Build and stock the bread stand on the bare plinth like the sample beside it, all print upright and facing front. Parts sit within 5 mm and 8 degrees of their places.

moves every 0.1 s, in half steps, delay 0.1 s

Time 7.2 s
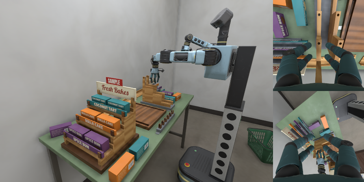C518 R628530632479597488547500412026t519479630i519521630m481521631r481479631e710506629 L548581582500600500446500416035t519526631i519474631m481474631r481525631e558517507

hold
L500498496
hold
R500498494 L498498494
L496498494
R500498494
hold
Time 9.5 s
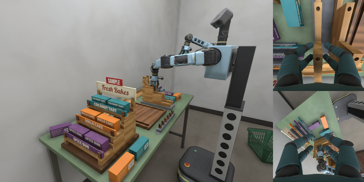C518 R628530631479597488547500412028t519478631i519522631m481523631r481477631e710506629 L548600582500600500446500416024t519520631i519480631m481480631r481520631e560526508

Lt500495500i500504500m500504500r500495500
Lt500495500i500504500m500504500r500496500
Lt500495500i500504500m500504500r500495500
Lt500496498i500507498m500507498r500493498
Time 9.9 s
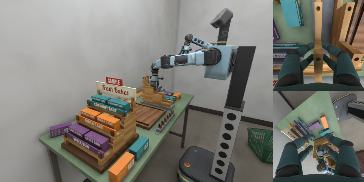C518 R628530631479597488547500412028t519478631i519522631m481523631r481477631e710506629 L548600582500600500446500416015t519515632i519483631m481483631r481515631e560526508

Lt500486494i500522490m500522490r500478490
Lt500477487i500535479m500535479r500467479
Lt500475486i500537475m500537475r500463475
hold
Lm500536476r500465476
Li500536476
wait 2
L500482498e500488504
L500462498e498476502
L502434498
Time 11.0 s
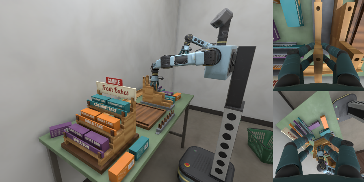C518 R628530631479597488547500412028t519478631i519522631m481523631r481477631e710506629 L548600582500600500446500416011t519513630i519485630m481486630r481513631e560526508

L502408498
L504380496
L506358492
L508344486e492428488
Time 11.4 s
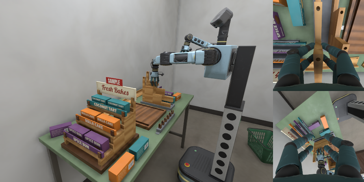C518 R628530631479597488547500412028t519478631i519522631m481523631r481477631e710505629 L548587582499600500446500416011t519513630i519485630m481486630r481513630e558520507

Re496500500 L512342480e492428482
L518350464e490434470
L524364450e488440458
L526398428e482454442
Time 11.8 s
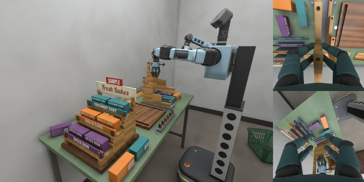C518 R628530631479597488547500412028t519478631i519522631m481523631r481477631e710506629 L549563580499600500446500416011t519513630i519485630m481486630r481513630e556508503

L524430412
L512460402
L492478400
L458490410496500500500
